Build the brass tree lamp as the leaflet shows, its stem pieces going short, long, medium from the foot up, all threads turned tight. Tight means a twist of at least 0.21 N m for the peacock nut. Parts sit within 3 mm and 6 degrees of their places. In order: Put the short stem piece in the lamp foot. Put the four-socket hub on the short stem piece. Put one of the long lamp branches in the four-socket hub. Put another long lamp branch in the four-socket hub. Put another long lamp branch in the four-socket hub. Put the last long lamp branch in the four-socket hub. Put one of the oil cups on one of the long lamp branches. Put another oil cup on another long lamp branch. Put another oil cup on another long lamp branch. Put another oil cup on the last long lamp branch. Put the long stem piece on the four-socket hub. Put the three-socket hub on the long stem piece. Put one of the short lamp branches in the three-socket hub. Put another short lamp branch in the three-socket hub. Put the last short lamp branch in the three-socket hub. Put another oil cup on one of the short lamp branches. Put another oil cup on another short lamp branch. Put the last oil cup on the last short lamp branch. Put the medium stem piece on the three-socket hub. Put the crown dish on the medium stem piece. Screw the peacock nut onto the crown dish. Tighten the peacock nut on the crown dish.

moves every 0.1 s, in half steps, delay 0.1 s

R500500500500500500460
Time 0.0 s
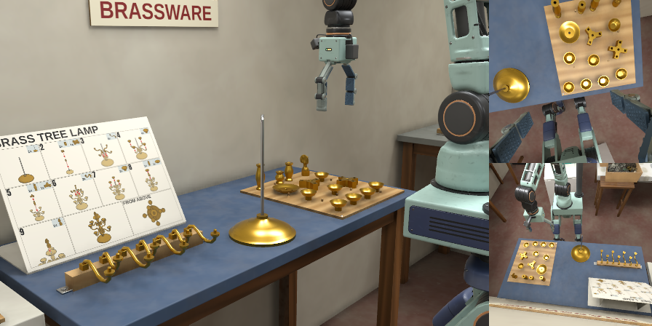C513 R559545602500600500563500578138e604449531

R491508511503508503460
R477520528506520507460
R460536547510536512460
R446552564515548516460
R441562574522554517460
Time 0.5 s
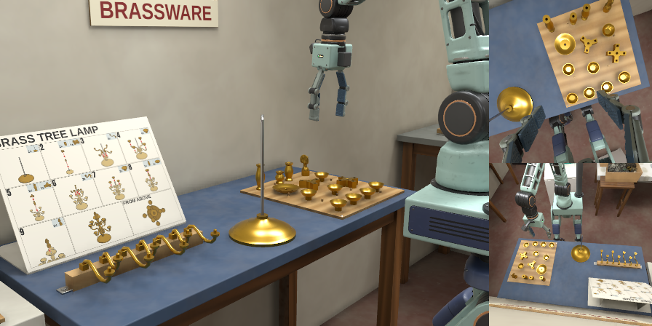C513 R553550610495600506577500564094e602450534

R439564576523556514460
R438566579524558512471
R440568578526556509500
R440568580528556508500
R440568580527556507500
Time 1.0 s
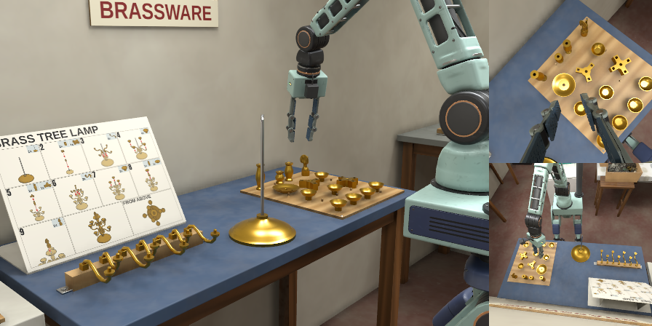C513 R536570633496595532599500512043e583459548

R442566578526554503500
R445566575525550499500
R456554561522540498500
R467540543516528497500
R481522527510516499500
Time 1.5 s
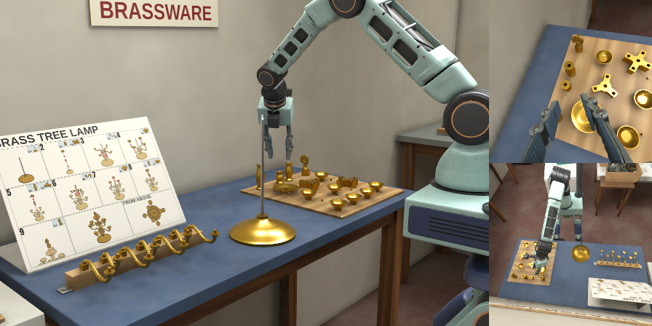C513 R523586650514587548596500472043e555479552

R493508511506508500500
hold
hold
hold
hold
R505518515499500498500
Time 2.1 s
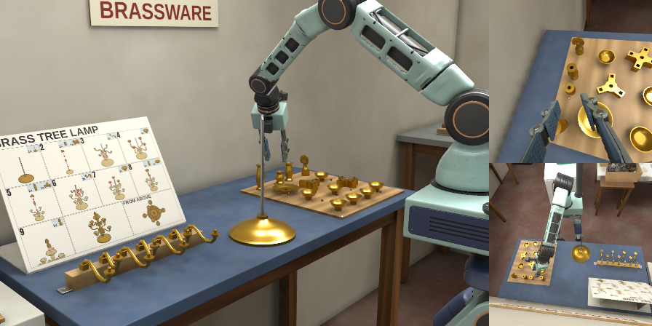C513 R522587651515586549595501469043e553481552

R509534529
R508548533
R509550529502498499500
R509554529
R509552531
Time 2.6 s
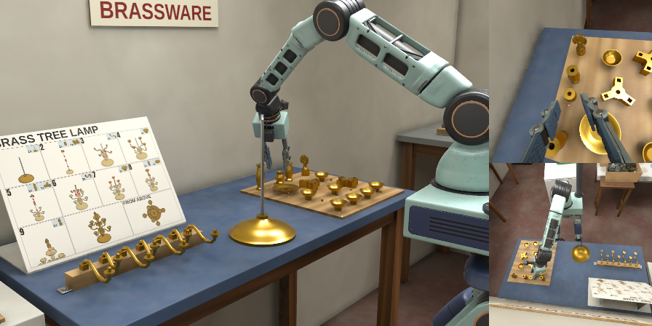C513 R524596657516585549595500469043e550488558

R508544527
R506534519
R503516510
hold
R500500500
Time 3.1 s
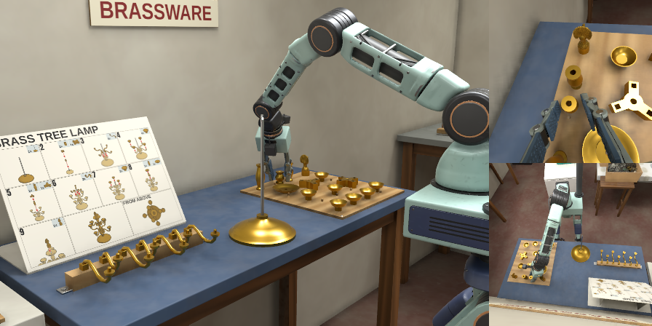C513 R526606663516585550595500469043e549496564

hold
R500500500500500500473
hold
hold
hold
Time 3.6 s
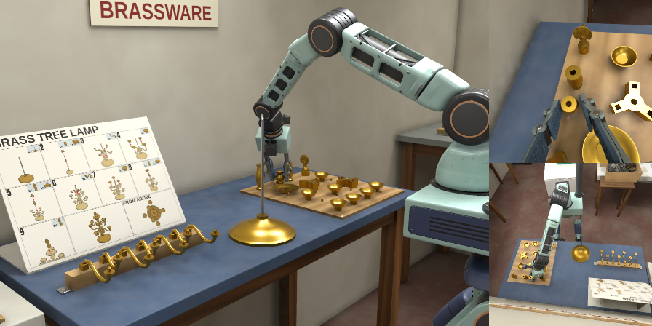C513 R526606663516585550595500469030e549496563

hold
hold
R500498500
R500490500
R499480498
R499470490500502500500
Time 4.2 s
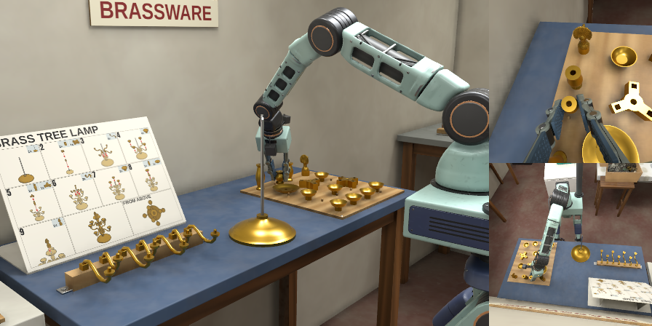C513 R526606663516585550595500469028e549495563

R500464479
R500454465500504500500
R500444450500506500500
R495430435500506500500
R493422421499508498500
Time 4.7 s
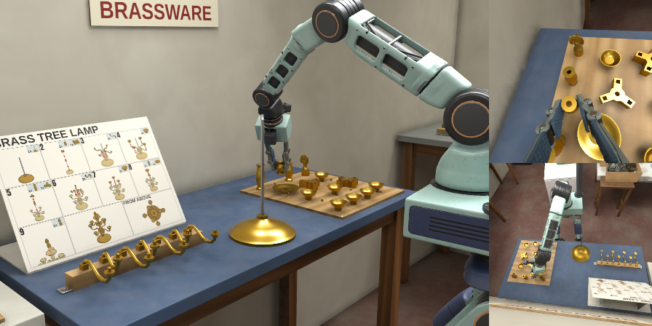C513 R526593654517585550594501466028e551483553

R493420414498510499500
R493420412498510499500
R490422411499508498500
R487422408500508500500
R485426408500510500500
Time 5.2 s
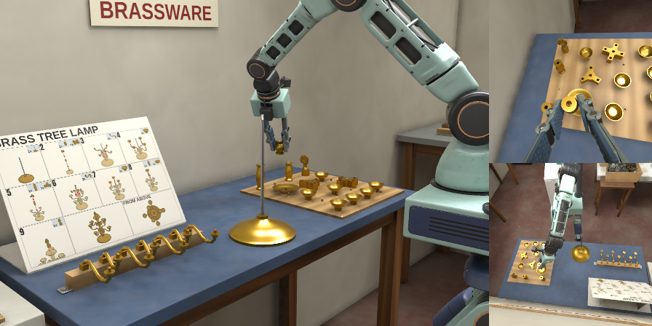C513 R523573633520585548592501460028e557471538

R485426406499510498500
R484428405499510498500
R483430407498510499500
R480434404498512499500
R477436401499512498500
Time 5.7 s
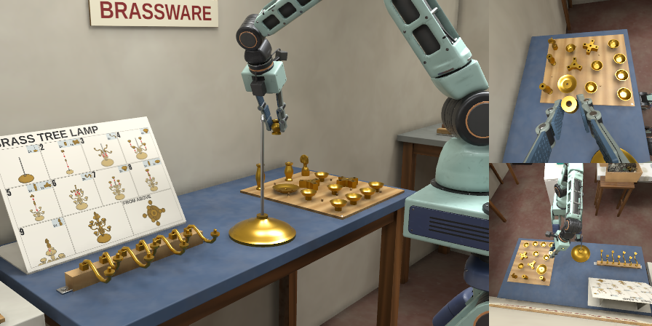C513 R519554608524585546588501453028e566462523

R476440399500510500500
R476442397500510500500
R477448396499510498500
R474454393499510498500
R477460394500510500500
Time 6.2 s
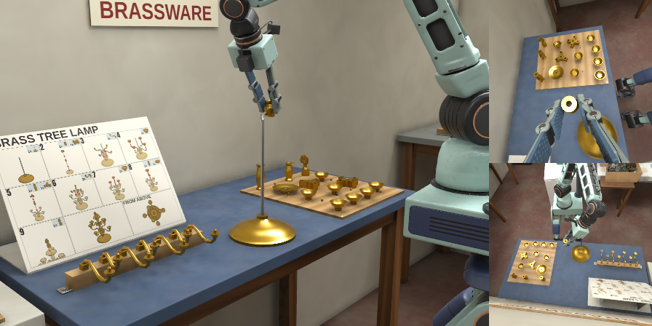C513 R512538581528585544583501444028e571458514

R483468401498510501500
R487478420498508499500
R492486444499506498500
R496494472
hold
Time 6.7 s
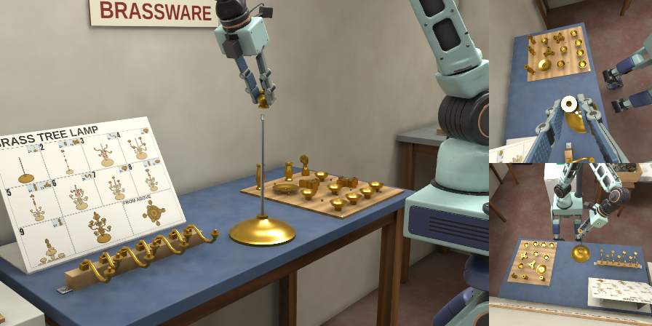C513 R508530558532585541579501438028e571459508

hold
hold
hold
R499504498
R497508497
